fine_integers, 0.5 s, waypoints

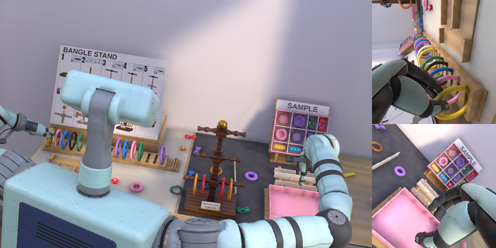R 655 -358 934, 0 0 -100, 96 28 0, 38, tips 12 14 104, 18 65 106, 3 65 105. L 586 554 798, 71 7 -70, -18 98 -9, 13, tips 12 -27 105, 18 -51 106, 4 -52 106. Base. Camera -542 -430 1801, 79 31 -53, 41 -91 9
65453,-35774,93357,18837,25119,-51,3821,1217,1398,10438,1806,6475,10572,334,6483,10512,58556,55381,79770,-2646,23307,-199,1250,1244,-2656,10501,1755,-5140,10554,387,-5192,10556,0,0,0

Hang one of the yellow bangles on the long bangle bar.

65359,-35837,93400,18840,25120,-23,3827,1229,1370,10440,1803,6488,10572,337,6488,10508,58518,55383,79771,-2772,23286,-114,0,1247,-3400,10503,1755,-4506,10559,387,-4592,10556,33,25,0
